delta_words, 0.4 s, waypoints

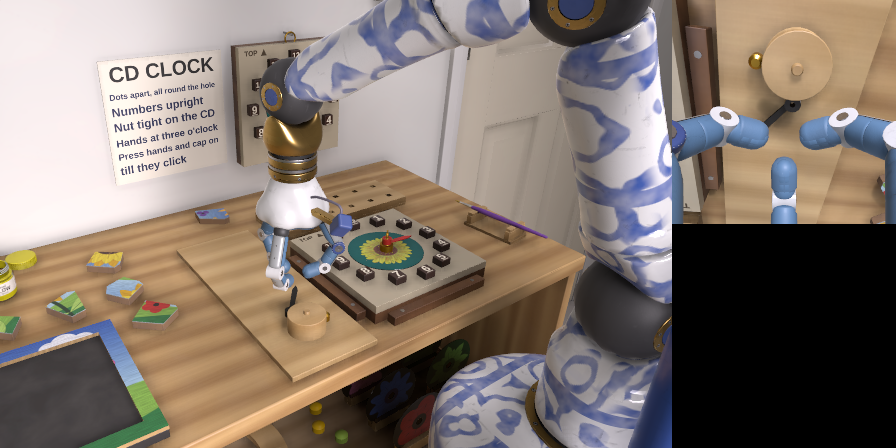R -45 424 659, 0 100 0, -98 0 -21, 24, tips 0 -20 132, 17 10 132, -17 10 133. Base. Camera 489, 1 46 89, 100 -3 0

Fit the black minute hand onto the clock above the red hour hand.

R left 6 down 23 near 5 tipnear 1 cw 3 close 1t500500500i500500500m500500500 B500500500
